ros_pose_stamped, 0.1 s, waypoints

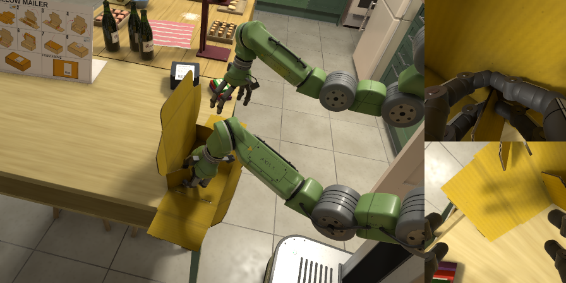R 569 -220 894, 11 9 -99, 54 83 13, 110, tips 18 -63 147, 18 63 147, -18 64 147, -18 -62 147. L 595 76 799, 39 -2 -92, -57 78 -26, 0, tips 18 0 142, 18 -9 144, -18 -8 146, -18 6 146. Base. Camera 401 626 1538, 18 -69 -70, -94 -33 9
right_pose: {position: {x: 0.5692, y: -0.2201, z: 0.8939}, orientation: {x: 0.284, y: 0.956, z: 0.057, w: 0.039}}
right_gripper: {position: 0.1098}
right_thumb: {thumb_x: 0.0181, thumb_y: -0.0629, thumb_z: 0.1468}
right_index: {index_x: 0.0184, index_y: 0.0630, index_z: 0.1469}
right_middle: {middle_x: -0.0184, middle_y: 0.0637, middle_z: 0.1468}
right_ring: {ring_x: -0.0184, ring_y: -0.0625, ring_z: 0.1467}
left_pose: {position: {x: 0.5952, y: 0.0764, z: 0.7986}, orientation: {x: -0.323, y: 0.925, z: -0.077, w: 0.182}}
left_gripper: {position: 0.0000}
left_thumb: {thumb_x: 0.0178, thumb_y: 0.0004, thumb_z: 0.1417}
left_index: {index_x: 0.0184, index_y: -0.0087, index_z: 0.1438}
left_middle: {middle_x: -0.0184, middle_y: -0.0081, middle_z: 0.1457}
left_ring: {ring_x: -0.0184, ring_y: 0.0062, ring_z: 0.1460}
base: {forward: 0.0000, left: 0.0000, turn_left: 0.000}

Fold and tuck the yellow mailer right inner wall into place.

right_pose: {position: {x: 0.5501, y: -0.2593, z: 0.8866}, orientation: {x: 0.381, y: 0.921, z: 0.082, w: -0.003}}
right_gripper: {position: 0.1108}
right_thumb: {thumb_x: 0.0181, thumb_y: -0.0630, thumb_z: 0.1468}
right_index: {index_x: 0.0184, index_y: 0.0634, index_z: 0.1470}
right_middle: {middle_x: -0.0184, middle_y: 0.0632, middle_z: 0.1469}
right_ring: {ring_x: -0.0184, ring_y: -0.0628, ring_z: 0.1466}
left_pose: {position: {x: 0.5907, y: 0.0767, z: 0.7721}, orientation: {x: -0.319, y: 0.929, z: -0.064, w: 0.178}}
left_thumb: {thumb_x: 0.0183, thumb_y: -0.0108, thumb_z: 0.1361}
left_index: {index_x: 0.0184, index_y: 0.0193, index_z: 0.1303}
left_middle: {middle_x: -0.0184, middle_y: 0.0176, middle_z: 0.1300}
left_ring: {ring_x: -0.0184, ring_y: -0.0214, ring_z: 0.1292}
base: {forward: 0.0000, left: 0.0001, turn_left: 0.001}
